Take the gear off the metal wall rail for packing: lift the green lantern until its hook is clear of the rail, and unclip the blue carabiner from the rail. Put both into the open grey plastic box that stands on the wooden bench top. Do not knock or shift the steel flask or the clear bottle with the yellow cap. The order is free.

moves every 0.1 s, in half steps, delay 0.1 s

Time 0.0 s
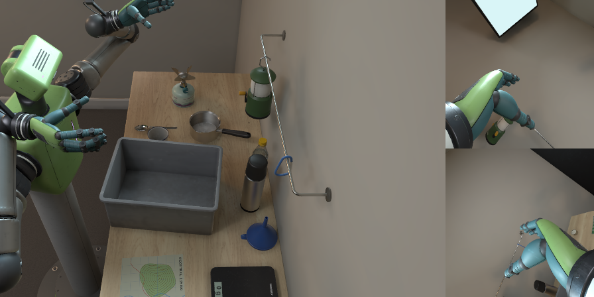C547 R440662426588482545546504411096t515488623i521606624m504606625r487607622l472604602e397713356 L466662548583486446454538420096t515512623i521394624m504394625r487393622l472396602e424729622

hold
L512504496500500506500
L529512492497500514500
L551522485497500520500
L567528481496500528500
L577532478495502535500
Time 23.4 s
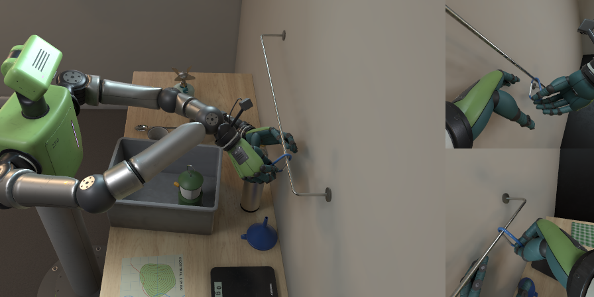C547 R552708431574563523526505404000t513539624i517548625m503552626r488547622l472549609e441706404 L554713446514500401425566489096t515512623i521397625m504393625r487393622l472395602e474753547

L515496439
L508498445
L498498454
L491500462
L484500479
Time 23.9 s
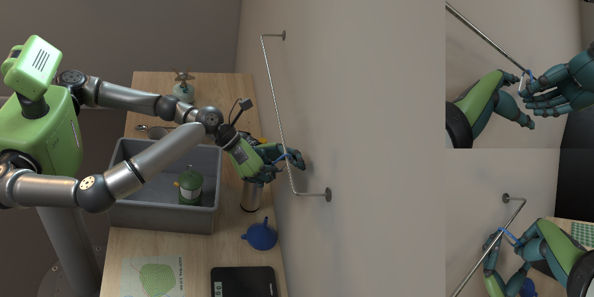C547 R552708431574563523526506404000t513539624i517548625m503552626r488547622l472549609e441706404 L557712430514499401425566489096t515512623i521397625m504393625r487393622l472395602e473748530

L476500489
L473500492
L473498492
L473498492i503502501
L473498492
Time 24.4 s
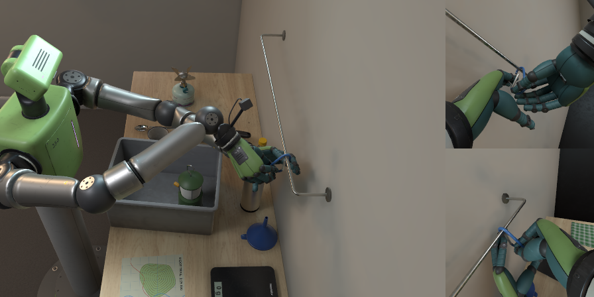C547 R552708431574563523526505403000t513539624i517548625m503552626r488547622l472549609e441706403 L553712427514499401425565489096t515512623i519391623m504393625r487393622l472395602e472753530

L479498492i503505502
Li504507503
Li504509504
Li504510504
Li504511504
R504500501 L490494494i504511504
R504496501 L490490494i504512504
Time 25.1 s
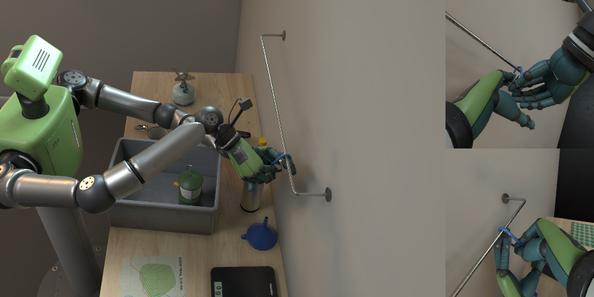C547 R552707431574563523526506404000t513539624i518548625m503552626r488547622l472549609e441706403 L550712427514499401424564489096t515512623i520390622m504393625r487393622l472395602e472756530

R503488503 L490484494i505512504
R503484503m502490494 L490482492i504512504
R504480501500500500500 L490482492
R504480501 L490484494
R503480503m501491495 L490484494
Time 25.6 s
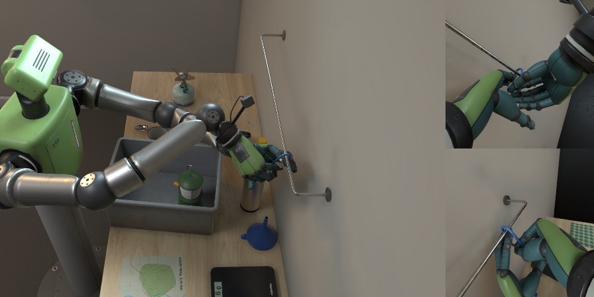C547 R553705431573564523526506403000t513539624i517548624m504552626r488547622l472549609e441705406 L550709427514499401424564489096t515512623i521393624m504393625r487393622l472395602e472754530

R503482503m500497499 L490484494
R503482503
R501482503 L488488493i504504501
R496482500 L486492492
R487484499 L483496494i506502501
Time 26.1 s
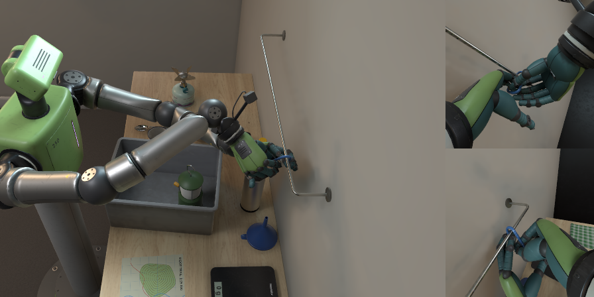C547 R554702431573565523525506403000t513540624i517548625m505548624r488547622l472549609e441704408 L550708427515500401424564489096t515512623i520399625m504393625r487393622l472395602e472754530

R479486498 L485500494i506502501
R475490499 L487502495i506503501
R481492499 L489500496
Li504502500
R499498502 Li502502500
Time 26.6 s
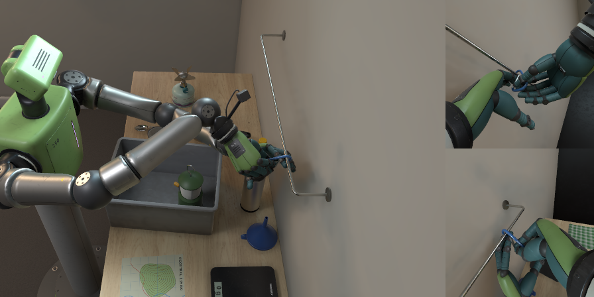C547 R550701430573564523525506403000t513540624i517549625m505548624r488547622l472549609e439703404 L549709426514500401424564489096t515512623i523398625m504393625r487393622l472395602e472755530

Li501503501
Rt503514495i503490496m500498499
R502496501 L497498497i500504501
R506492502t503516494i502489496 L499498497i500507502
R507488505t502518493i499489495m500497499 L499500497i500508502
